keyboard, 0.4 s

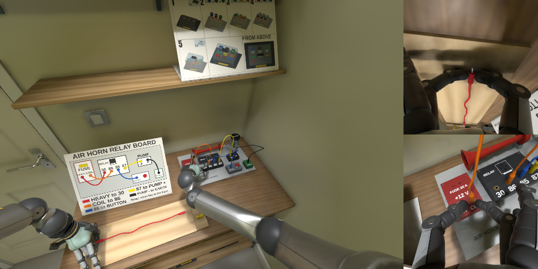R -48 710 568, 4 62 78, 100 3 -7, 10, tips 0 -13 144, 23 78 145, 0 14 146, -23 82 144. L -428 781 232, 22 98 3, -35 4 94, 7, tips 0 15 128, 23 -98 133, 0 -10 131, -23 -102 129. Base. Camera 792, 0 64 77, 100 0 0

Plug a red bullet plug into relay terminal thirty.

R> a15 r25 s62 k1 q6 l2 z14 thumb 0 -4 1 index 0 19 -12 middle 0 2 1 ring 0 18 -12 L> x7 thumb 0 1 -2 index 0 7 7 middle 0 2 -3 ring 0 6 5
